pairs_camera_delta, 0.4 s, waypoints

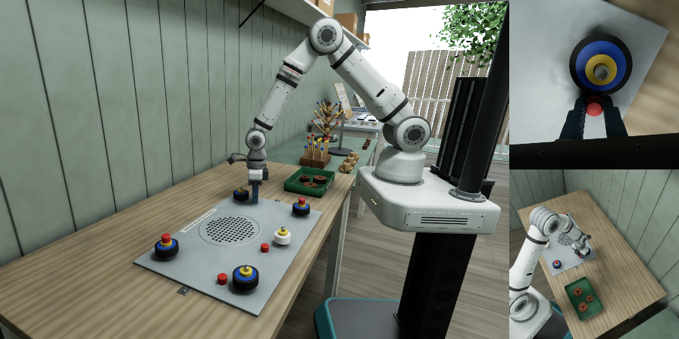R 3 106 1029, -1 94 33, 3 -33 94, 22. Base. Camera 448, 2 -95 -32

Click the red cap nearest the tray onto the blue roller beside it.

position x=+0 y=-12 z=-4 rotation rx=+0.0 ry=+0.0 rz=+0.1 grip=-13 | base forward=+0 left=+0 turn_left=+0.0
